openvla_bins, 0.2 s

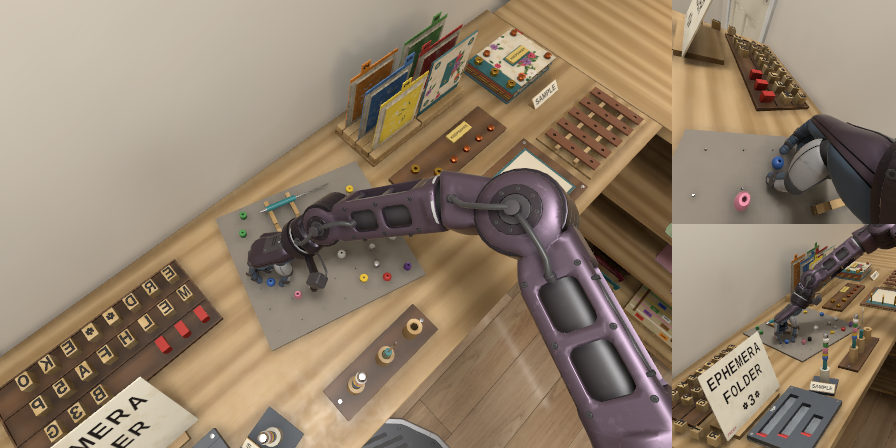R -114 98 747, -5 61 79, -99 -12 3, 16, tips 13 19 105, 13 59 105, 5 37 63, -8 34 55, -18 33 50. Camera 737, 3 -43 -90

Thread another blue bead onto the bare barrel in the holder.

128 128 128 128 128 128 19 128 132 127 128 125 127 128 128 128 128 128 128 128 128 128
